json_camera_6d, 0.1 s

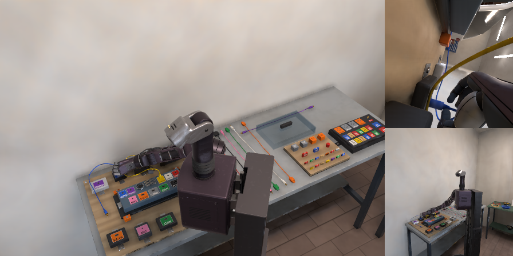R -369 197 1716, -76 4 65, -57 44 -70, 5, tips 15 27 91, 15 52 92, 5 37 62, -8 34 55, -18 33 50. Base. Camera 1311, -6 -75 -65
{"arm": {"position": [-0.369, 0.197, 1.716], "rotation": [0.311, 0.899, 0.307, -0.568, 0.435, -0.699], "gripper": 0.005, "thumb": [0.015, 0.027, 0.091], "index": [0.015, 0.052, 0.092], "middle": [0.005, 0.037, 0.062], "ring": [-0.008, 0.034, 0.055], "little": [-0.018, 0.033, 0.050]}, "base": [0.000, 0.000, 0.000]}

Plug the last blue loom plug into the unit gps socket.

{"arm": {"position": [-0.365, 0.196, 1.712], "rotation": [0.310, 0.899, 0.308, -0.568, 0.435, -0.699], "gripper": 0.005, "thumb": [0.014, 0.027, 0.090], "index": [0.015, 0.052, 0.092], "middle": [0.005, 0.037, 0.062], "ring": [-0.008, 0.034, 0.056], "little": [-0.018, 0.033, 0.050]}, "base": [0.000, 0.000, 0.000]}
